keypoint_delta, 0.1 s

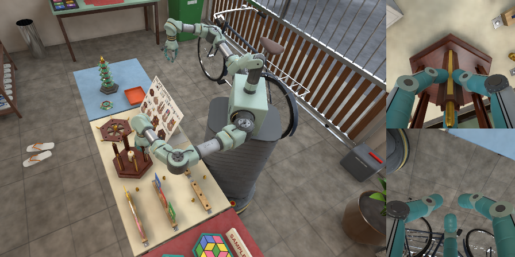R -89 935 1450, 0 100 0, -31 0 95, 24, tips 0 -20 147, 17 10 147, -17 10 147. L -199 1087 758, -1 100 0, 47 0 -88, 8, tips 0 11 145, 9 -6 146, -12 -7 146. Base. Camera 1241, 5 76 65, 100 -7 0

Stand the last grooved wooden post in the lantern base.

R500500500501500495498500504t500500500i500500500m500500500 L500501500502500497498500505t500502500i501499500m498499500 B500500500
